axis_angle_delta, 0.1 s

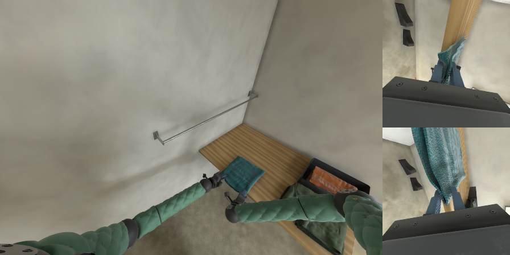R 626 -287 789, 80 -50 -33, 25 -23 94, 26. L 737 -157 789, 64 -68 -35, 26 -24 94, 18. Base. Head 9 37. Camera 148 10 1704, 78 12 -61, 15 -99 0

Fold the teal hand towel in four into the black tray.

right position: 0.0 0.1 -0.1; rotation: 0.74 0.67 -0.04 0.1; gripper: 1.6
left position: -0.2 0.1 -0.1; rotation: -0.99 -0.13 -0.03 0.5; gripper: 0.9
base: 0.0 0.0 0.0
